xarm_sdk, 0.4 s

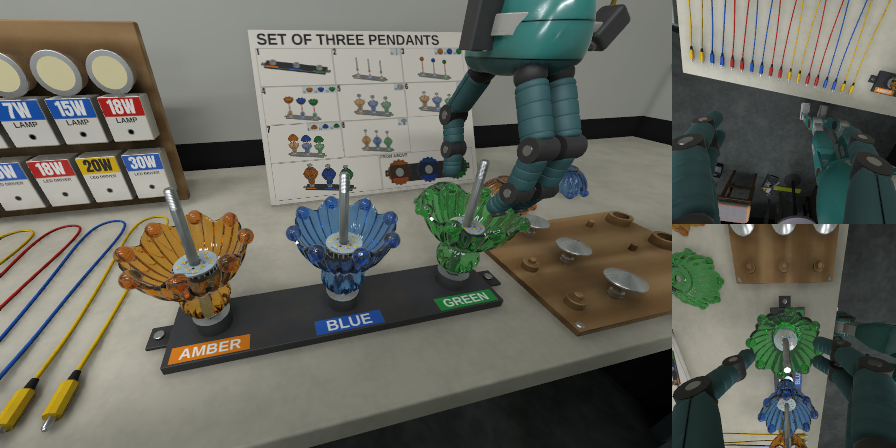R 386 -231 137, 0 1 -100, -100 5 0, 63, tips 0 -41 146, 12 39 147, -12 39 147. L 335 372 292, 0 0 -100, 7 -100 0, 126, tips 0 75 145, 12 -74 147, -12 -74 147. Base. Head -18 32. Camera 193 -27 241, 80 -26 -53, -31 -95 0
right.set_servo_cartesian([385.5, -230.5, 137.4, 179.8, 0.3, -92.9])
right.set_gripper_position(427)
right.move_thumb(0.0, -41.1, 145.7)
right.move_index(11.5, 39.3, 146.7)
right.move_middle(-11.5, 39.4, 146.9)
left.set_servo_cartesian([335.3, 371.8, 292.1, 180.0, 0.2, 4.0])
left.set_gripper_position(850)
left.move_thumb(0.0, 75.1, 145.4)
left.move_index(11.5, -74.1, 146.5)
left.move_middle(-11.5, -74.1, 146.5)
base.move(0.0, 0.0, 0.0)
head.move(-17.9, 32.3)

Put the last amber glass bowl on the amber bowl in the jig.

right.set_servo_cartesian([414.1, -271.9, 179.6, 179.7, 0.0, -118.4])
right.set_gripper_position(776)
right.move_thumb(0.0, -67.3, 145.5)
right.move_index(11.5, 65.6, 146.9)
right.move_middle(-11.5, 65.4, 147.0)
left.set_servo_cartesian([335.2, 371.8, 292.1, 180.0, 0.1, 4.0])
base.move(0.0, 0.1, 0.0)
